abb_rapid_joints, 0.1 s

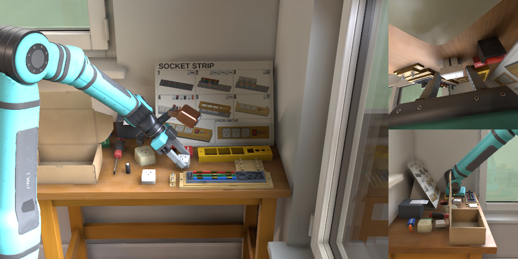R joints -11 8 124 -58 49 111, 695 -17 29, 35 -58 -73, 86 52 0, 60. Base. Camera -410 -989 918, 68 57 -47, 64 -77 0
MoveAbsJ [-11.5,7.6,123.7,-58.1,49.0,110.6], vmax, fine, tool0;
g_MoveTo 60.2;
Set_base [0.0,0.0,0.0];

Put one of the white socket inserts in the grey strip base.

MoveAbsJ [-11.4,7.5,123.9,-58.3,48.7,110.3], vmax, fine, tool0;
g_MoveTo 20.2;
Set_base [0.0,0.1,0.0];
